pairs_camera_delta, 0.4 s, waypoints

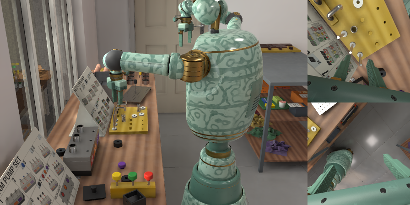R 193 -365 2085, 0 93 38, 51 -33 80, 110. L -189 -8 1790, 1 93 36, 69 26 -68, 38. Base. Camera 807, 0 -93 -37

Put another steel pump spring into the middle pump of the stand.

R: position x=+0 y=+0 z=+0 rotation rx=+0.0 ry=+0.0 rz=+0.0 | L: position x=+21 y=+31 z=+74 rotation rx=+0.3 ry=+2.0 rz=+1.1 | base forward=+0 left=+0 turn_left=+0.0
